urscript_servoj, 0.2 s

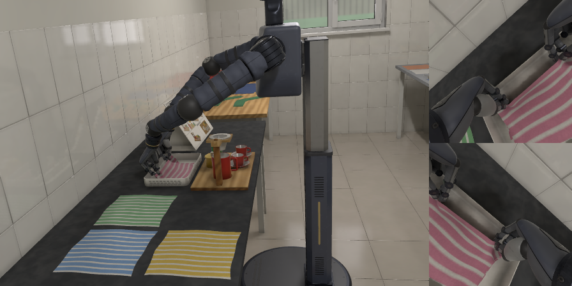R joints 75 16 -121 60 82 -37 50, 586 -97 42, -35 4 -93, 93 14 -34, 0, tips 20 49 121, 27 58 126, 4 48 122, -10 43 56, -22 42 51. L joints 60 20 -90 61 60 -51 46, 589 90 45, -34 -6 -94, -94 12 33, 0, tips 13 -44 125, 25 -49 125, 6 -53 127, -10 -43 56, -22 -42 51. Torso joints 843. Base. Camera -17 1705 706, 19 -93 -31, -98 -17 -8
servoj([1.3036, 0.2821, -2.1154, 1.0552, 1.4356, -0.6390, 0.8692]) # right
rq_move(255) # right
set_thumb([0.020, 0.049, 0.121]) # right
set_index([0.027, 0.058, 0.126]) # right
set_middle([0.004, 0.048, 0.122]) # right
set_ring([-0.010, 0.043, 0.056]) # right
set_little([-0.022, 0.042, 0.051]) # right
servoj([1.0489, 0.3441, -1.5745, 1.0621, 1.0495, -0.8951, 0.7949]) # left
rq_move(255) # left
set_thumb([0.013, -0.044, 0.125]) # left
set_index([0.025, -0.049, 0.125]) # left
set_middle([0.006, -0.053, 0.127]) # left
set_ring([-0.010, -0.043, 0.056]) # left
set_little([-0.022, -0.042, 0.051]) # left
set_torso([0.843])
set_base([0.000, 0.000, 0.0000])

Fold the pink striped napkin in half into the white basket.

servoj([1.3042, 0.2841, -2.1164, 1.0538, 1.4330, -0.6371, 0.8673]) # right
rq_move(250) # right
set_thumb([0.015, 0.036, 0.123]) # right
set_index([0.024, 0.061, 0.125]) # right
set_middle([0.006, 0.061, 0.124]) # right
set_ring([-0.010, 0.041, 0.061]) # right
set_little([-0.021, 0.040, 0.055]) # right
servoj([1.0481, 0.3440, -1.5759, 1.0611, 1.0487, -0.8985, 0.7956]) # left
set_thumb([0.016, -0.038, 0.124]) # left
set_index([0.024, -0.058, 0.125]) # left
set_middle([0.006, -0.060, 0.125]) # left
set_ring([-0.010, -0.041, 0.061]) # left
set_little([-0.021, -0.040, 0.056]) # left
set_base([0.000, 0.000, -0.0006])
